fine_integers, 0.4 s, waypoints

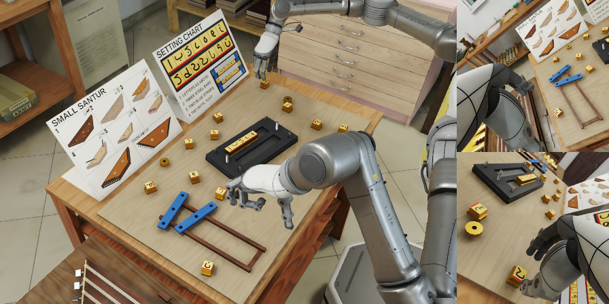R 749 -225 899, 0 0 -100, 9 100 0, 41, tips 14 22 134, 26 79 135, 7 79 136, -11 43 71. L 380 558 1154, 0 0 -100, -100 0 0, 104, tips 9 10 133, 26 -112 135, 6 -113 135, -11 -43 72. Base. Camera 163 1063 1843, 36 -62 -70, -86 -50 0
74934,-22485,89906,-1448,-31344,-25,4064,1396,2229,13371,2551,7880,13522,702,7944,13551,-1081,4332,7089,38025,55768,115360,22197,-22192,2,10370,875,1006,13303,2584,-11241,13487,645,-11257,13531,-1077,-4311,7194,0,0,0

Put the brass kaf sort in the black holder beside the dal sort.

74960,-22614,89144,-1458,-31323,44,4021,1429,2290,13360,2539,7846,13503,700,7918,13505,-1082,4373,7016,38015,55747,115375,22190,-22190,-3,10370,877,991,13309,2591,-11246,13485,645,-11257,13531,-1079,-4310,7184,-5,10,3
